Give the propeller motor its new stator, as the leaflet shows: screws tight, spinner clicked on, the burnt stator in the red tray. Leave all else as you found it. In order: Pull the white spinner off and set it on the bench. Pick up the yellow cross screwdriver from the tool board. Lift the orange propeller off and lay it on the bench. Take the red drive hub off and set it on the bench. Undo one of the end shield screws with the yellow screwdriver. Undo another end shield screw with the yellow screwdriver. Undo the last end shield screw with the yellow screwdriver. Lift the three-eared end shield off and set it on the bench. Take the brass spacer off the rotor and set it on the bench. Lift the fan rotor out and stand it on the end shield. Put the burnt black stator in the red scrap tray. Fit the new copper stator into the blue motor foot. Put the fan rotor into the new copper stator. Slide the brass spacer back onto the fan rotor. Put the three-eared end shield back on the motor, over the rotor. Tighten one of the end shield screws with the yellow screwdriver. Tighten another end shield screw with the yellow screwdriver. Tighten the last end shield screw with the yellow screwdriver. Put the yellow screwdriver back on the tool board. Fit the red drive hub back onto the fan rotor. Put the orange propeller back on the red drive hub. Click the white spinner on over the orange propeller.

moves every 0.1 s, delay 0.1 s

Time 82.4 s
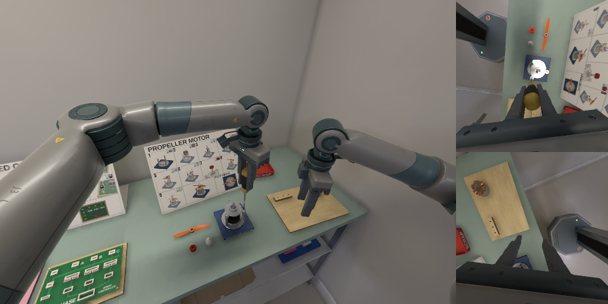C535 R563622346500600500484500401056e637575311 L516611360500600501439499579029e437541326

L499501499499477500500
L500501498499453500500
L500501498500435500500
L500501498500427500500
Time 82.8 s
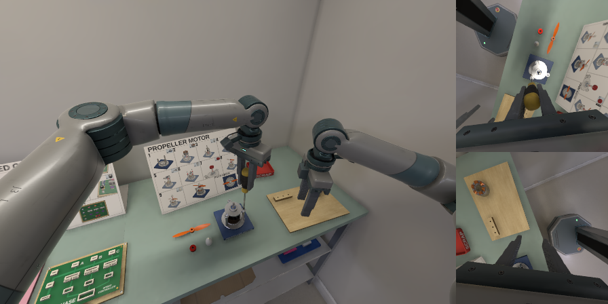C535 R563622346500600500484500401056e637575311 L516611360500600500420500560029e437541326

L500501498500424500500
L500501499500422500500
L500501499500421500500e503492498
L500501499500420499500
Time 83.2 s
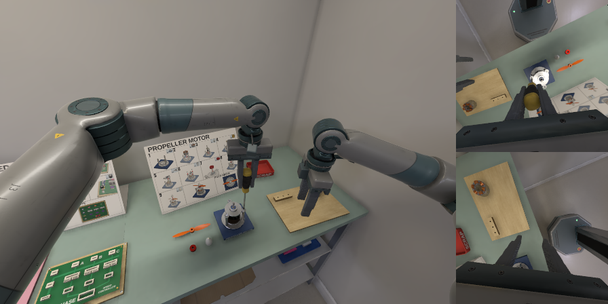C535 R563622346500600500484500401056e637575311 L516611360499600500402499481029e438538326

L500501499500420499500
L500501500500420500500
L500501500500420500500e506490498
L500501500500420500500
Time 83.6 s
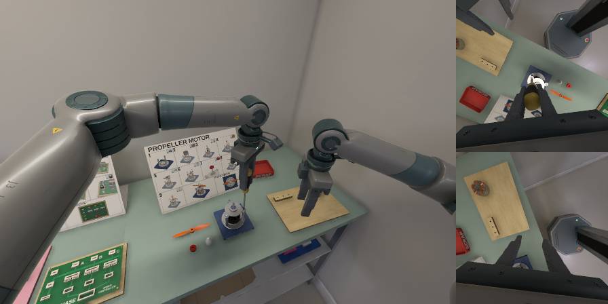C535 R563622346500600500484500401056e637575311 L516611360500600500451499413029e439535325

L499501499500420500500
L499501499501420500500
L499501499501420500500e505486496
L498501499500420500500
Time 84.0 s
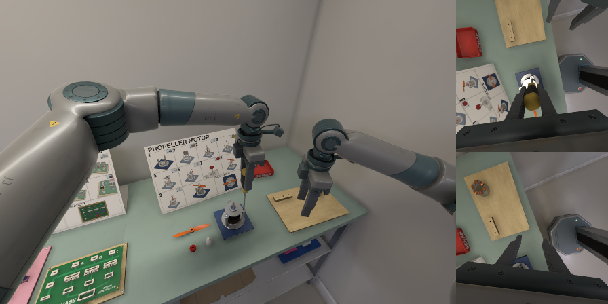C535 R563622346500600500484500401056e637576311 L516611361500600499536499407029e440531324

L498501499500420500500
L498501499500420500500
L498501499500420500500e509483495
L499501498500420501500
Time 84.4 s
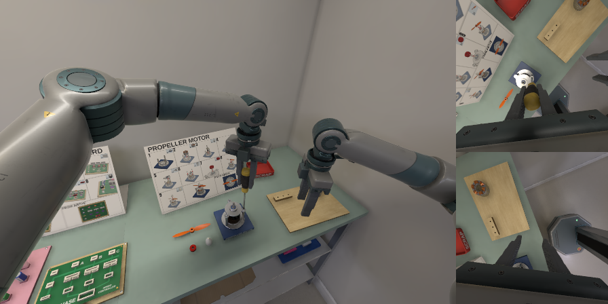C535 R563621346500600500484500401056e637575311 L516611361501600499594499467029e441526323

L499501498500420501500
L499501498500422501500
L499499498500440501500
L499496498
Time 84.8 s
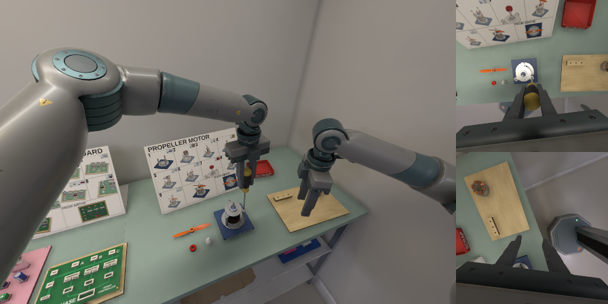C535 R563622346500600500484500401056e637575311 L515611361501600500586500550029e444519321

L499495498501503500500
L499495499501537500500
L499496499500561500500
L499498499500573500500
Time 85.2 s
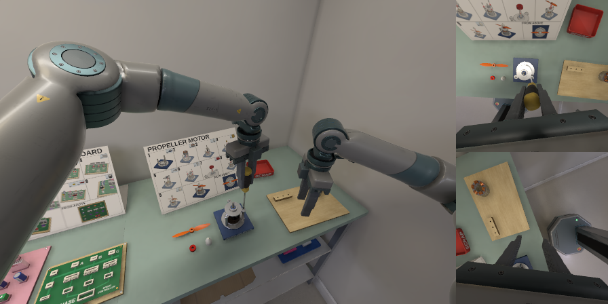C535 R563621345500600500484500401056e637575311 L515610360500600500589500546029e444517320

L500498499500577499500
L500499499500578499500e495520507
L500499498500578499500
L500499498500578500500
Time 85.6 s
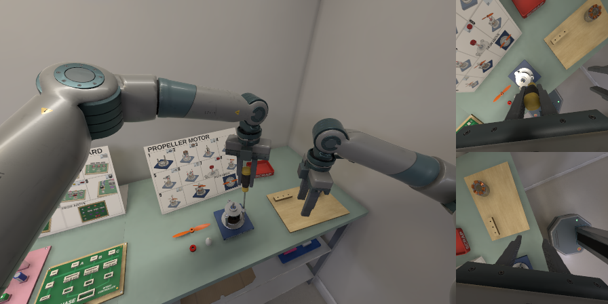C535 R563622345500600500484500401056e637575311 L516610361500600500593499464029e441524322

L500499498501579500500
L500499498501579500500
L500499498500579499500
L500499498500579500500
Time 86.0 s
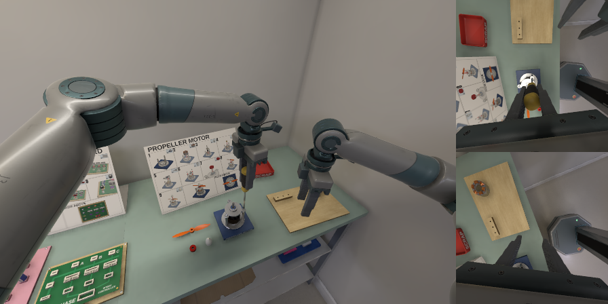C535 R563622345500600500484500401056e637575311 L516610360500600500533500405029e440529323

L500499498500578500500
L499499497500578500500e502512503
L499499497500579500500
L498498497500579500500
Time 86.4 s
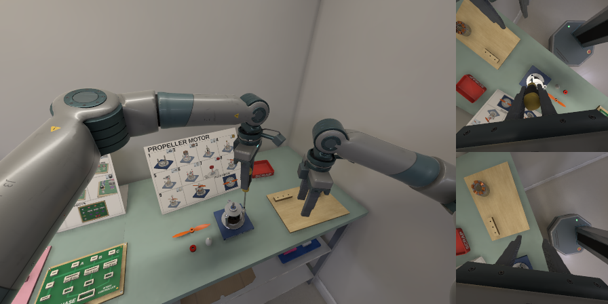C535 R563622345500600500484500401056e637575311 L516610360500600500449500414029e439534325

L498498498500579500500
L498499498500579500500
L498499498500578500500
L498499499500577500500
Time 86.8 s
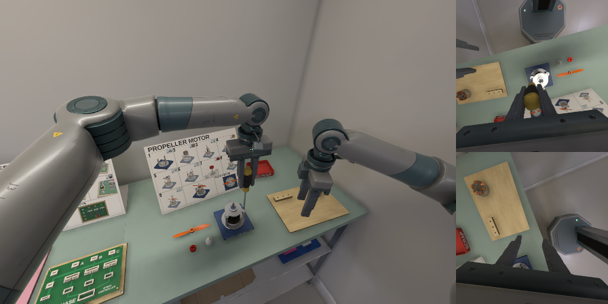C535 R563622345500600500484500401056e637575311 L516610360500600499401500484029e438538325

L498499498500575500500
L498499499501575500500
L498501499501560500500
L499504499501538500500
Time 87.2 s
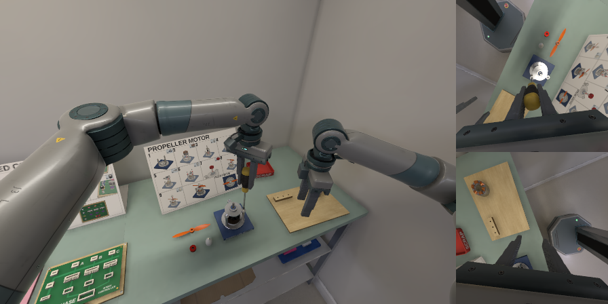C535 R563622345500600500484500401056e637575311 L516610360500600500422500563029e437541326

L499505498500518500500
hold
hold
hold
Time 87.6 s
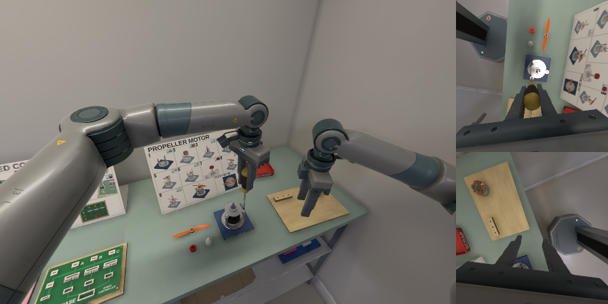C535 R563622345500600500484500401056e637576311 L516611360500600501439500579029e437543326

hold
L499501498500477500500e503499500
L500501498500454500500
L500501498499435500500
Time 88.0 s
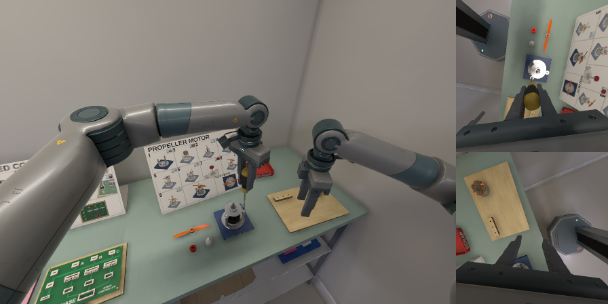C535 R563622345500600500484500401056e637576311 L516611360500600501431500573029e437542326

L500501498499427500500e505493499
L500501499499424500500
L500501499500422500500
L500501499500421500500
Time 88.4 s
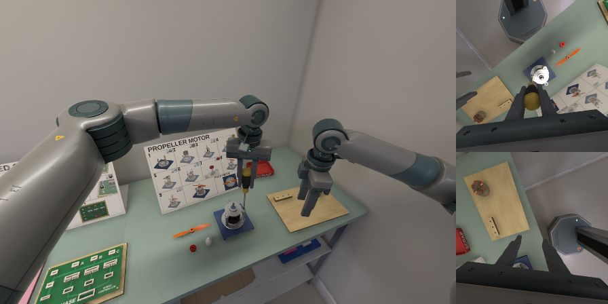C535 R563622346500600500484500401056e637575311 L516611360500600500400500503029e438540326

L500501499500420500500
L500501499500420500500
L500501499500420500500e504491498
L500501499500420500500
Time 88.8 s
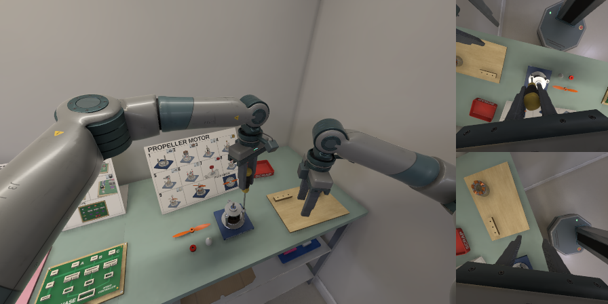C535 R563622346500600500484500401056e637575311 L516611360500600499433499426029e439537325

L499501499500420500500
L499501499500420500500
L499501499501420500500
L499501499501420500500e505487497
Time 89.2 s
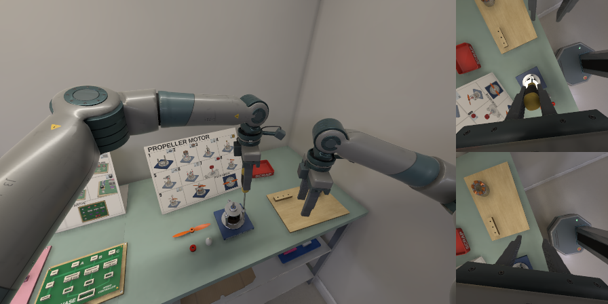C535 R563622346500600500484500401056e637575311 L516611361500600499514499401029e439533325

L499501499500420500500
L498501499500420500500
L498501499500420500500
L498501499500420500500e508482495
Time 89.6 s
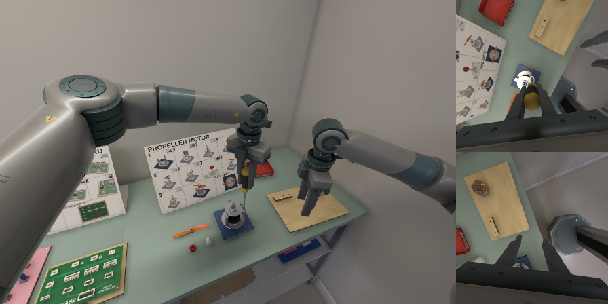C535 R563622346500600500484500401056e637575311 L516611361501600499585499447029e440528324

L499501498500420501500
L499501498500420501500
L499501498500422501500
L499499498500440501500
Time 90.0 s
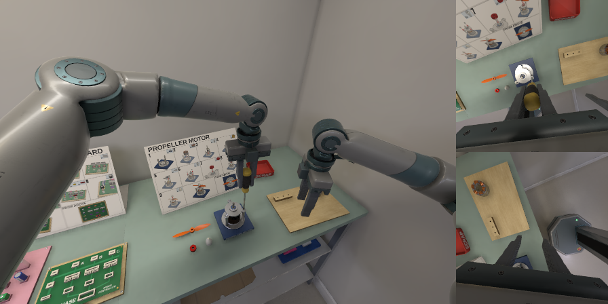C535 R563622346500600500484500401056e637576311 L516611361501600500595499532029e442522322

L499496498
L499495498500503500500
L499495499501537500500
L499496499500561500500
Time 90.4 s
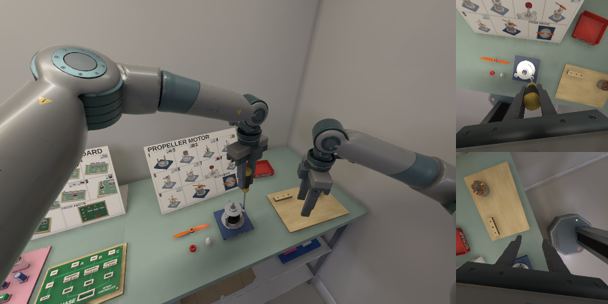C535 R563622345500600499484499401056e637575311 L515611360500600500580500559029e444518320

L500497499500573500500
L500498499500577500500
L500499499500578499500
L500499499500578499500
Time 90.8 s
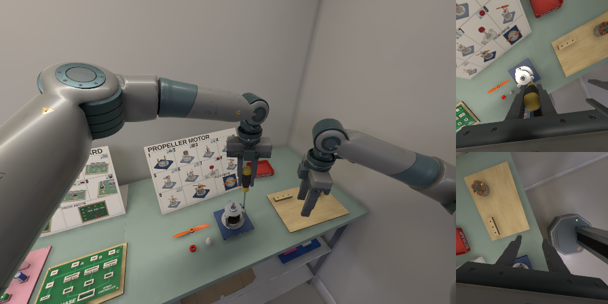C535 R563622345500600500484500401056e637575311 L516610361500600500599500485029e442524322

L500499498500578499500e497518505
L500499498501579499500
L500499498500579499500
L499499498500579500500
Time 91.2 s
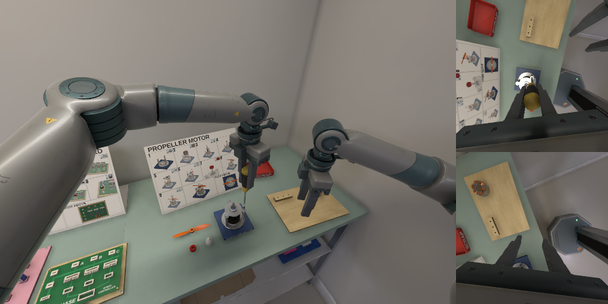C535 R563622345500600500484500401056e637575311 L516610361501600500552499415029e440529323

L500499498500578500500
L499499497501578500500
L499499497501579500500
L499499497500579500500e501511502
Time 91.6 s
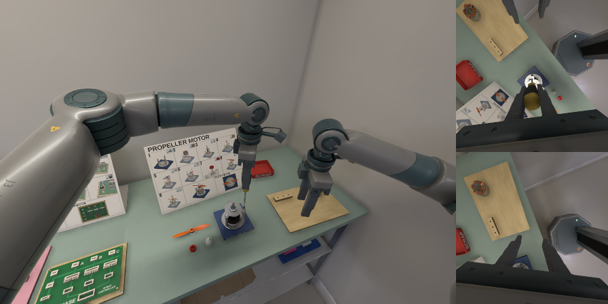C535 R563622345500600500484500401056e637575311 L516610360500600500469500405029e439534325

L499498498500579500500
L498499498500579500500
L498499498500579500500
L498499498500578500500
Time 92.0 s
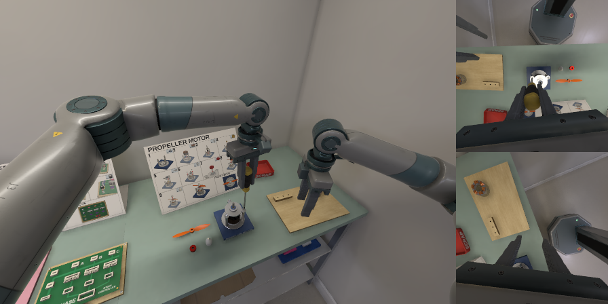C535 R563622345500600500484500401056e637575311 L516610360500600500407500464029e438537325

L498498498500576500500
L498499498500575500500
L498499499501575500500
L498501499501561500500
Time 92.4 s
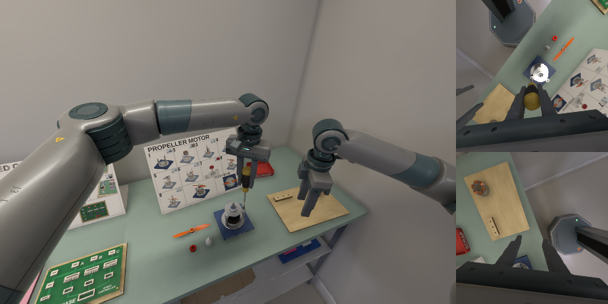C535 R563622345500600500484500401056e637575311 L516610360500600500411500546029e437541326

L499504499501538500500
L499505498500518500500
hold
L499501498
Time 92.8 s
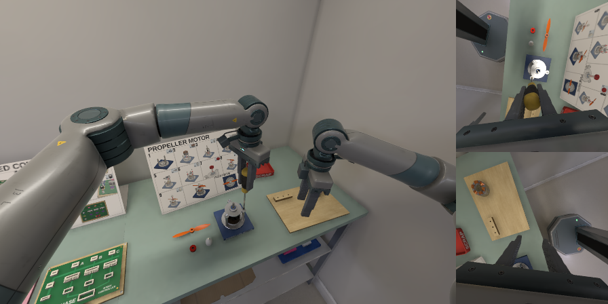C535 R563622345500600500484500401056e637576311 L516611360500600500438500579029e437543326

hold
hold
L500501498499477500500
L500501498499454500500e503496499
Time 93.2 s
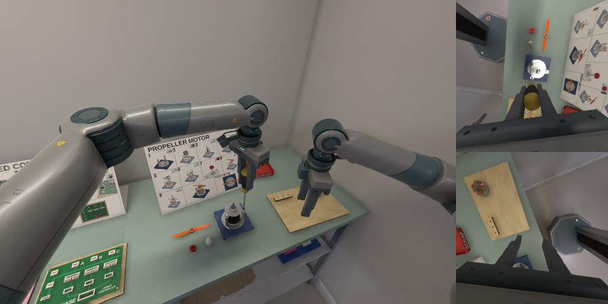C535 R563622345500600500484500401056e637576311 L515611360500600500439500579029e437543326

L500501498500435500500
L500501498500427500500
L500501498500424500500
L500501499499422500500
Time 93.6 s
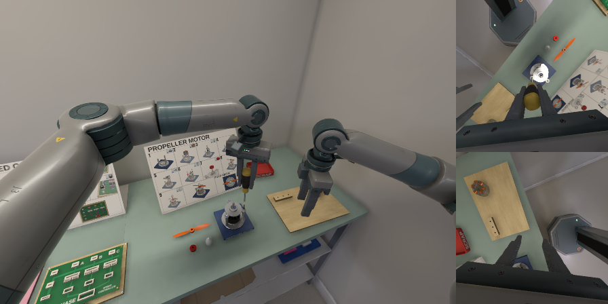C535 R563622346500600500484500401056e637575311 L516611360500600500403500524029e438541326

L500501499499421500500
L500501499500420500500
L500501499500420500500e505492499
L500501499500420500500
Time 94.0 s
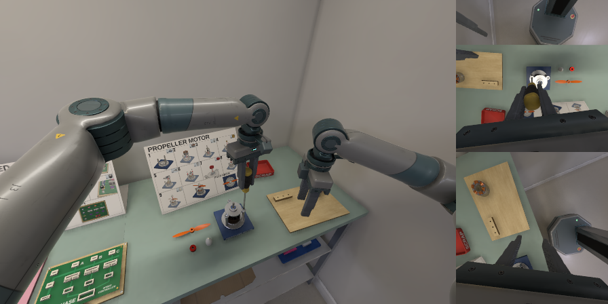C535 R563622346500600500484500401056e637575311 L516611360499600500419499442029e439538326

L499501499500420500500
L499501499500420500500
L499501499500420500500e504490498
L499501499500420500500
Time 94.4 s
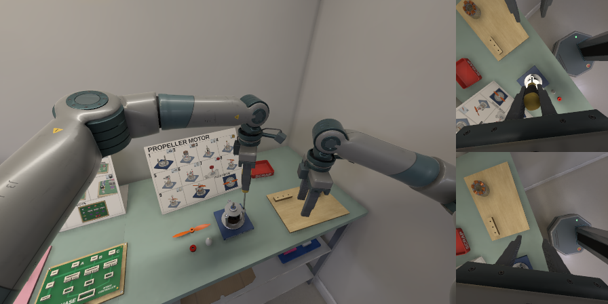C535 R563622346500600500484500401056e637576311 L516611360500600499492499400029e439535325

L499501499500420500500
L499501499500420500500
L499501499500420500500
L498501499500420500500e506485496
